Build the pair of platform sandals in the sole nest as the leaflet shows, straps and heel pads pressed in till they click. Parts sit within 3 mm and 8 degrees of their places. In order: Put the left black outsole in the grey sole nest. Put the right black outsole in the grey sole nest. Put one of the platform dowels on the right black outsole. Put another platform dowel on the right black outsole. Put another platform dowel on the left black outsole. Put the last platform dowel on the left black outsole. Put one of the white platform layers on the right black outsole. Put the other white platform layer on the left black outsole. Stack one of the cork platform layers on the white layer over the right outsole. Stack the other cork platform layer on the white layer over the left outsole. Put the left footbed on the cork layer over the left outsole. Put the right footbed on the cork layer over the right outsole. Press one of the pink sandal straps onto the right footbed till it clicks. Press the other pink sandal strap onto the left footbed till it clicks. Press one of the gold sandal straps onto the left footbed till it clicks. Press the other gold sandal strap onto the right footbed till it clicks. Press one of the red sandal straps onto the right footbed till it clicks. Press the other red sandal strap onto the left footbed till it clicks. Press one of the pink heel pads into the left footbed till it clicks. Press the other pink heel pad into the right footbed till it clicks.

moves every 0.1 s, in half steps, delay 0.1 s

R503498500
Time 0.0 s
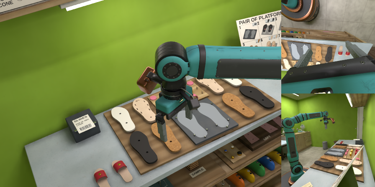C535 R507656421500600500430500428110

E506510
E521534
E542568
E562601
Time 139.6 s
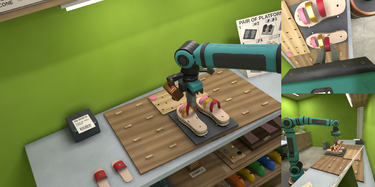C535 R527697496501600500542500409017

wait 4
R502498501
hold
hold
hold
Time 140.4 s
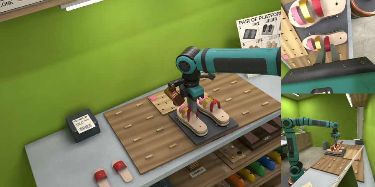C535 R527700495500600500542500409017

R501502498
R501506498501500498500
R501510498
R501514498
R501518498
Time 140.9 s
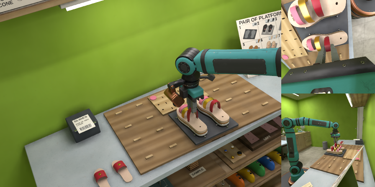C535 R527702495501600500542500409017

R503520499
R502520501
R502518501
R502520501
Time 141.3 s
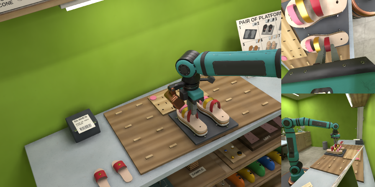C535 R527704495501600500542500409017

hold
R503508499
R503498499
R503494499
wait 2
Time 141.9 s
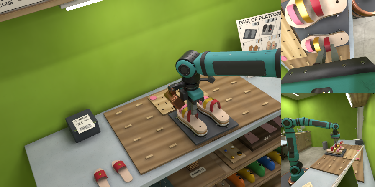C535 R527704495501600500542500409017

R503494499
hold
hold
hold
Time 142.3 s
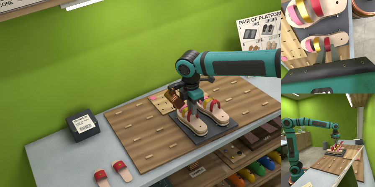C535 R527704495501600500542500409017

R501500498
R501504498
hold
R501502498500500500510
R503500499500500500507
